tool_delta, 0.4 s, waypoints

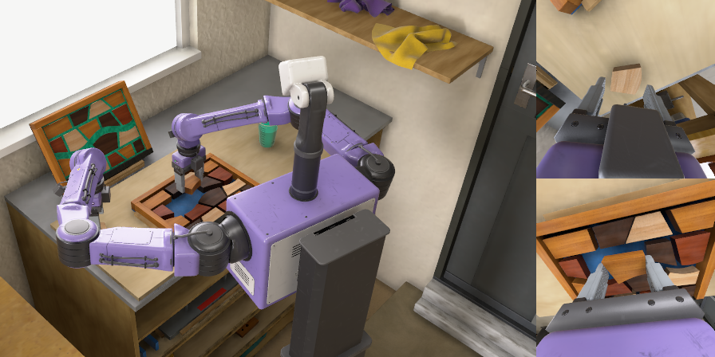R -169 1372 1554, 0 100 0, 67 0 74, 65. L -419 1380 1385, 0 100 0, 10 0 -99, 70. Base. Camera 1457, 3 65 76, 100 -5 0

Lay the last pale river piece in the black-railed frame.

R499496507500499501498 L492507506500500500500 B500500500
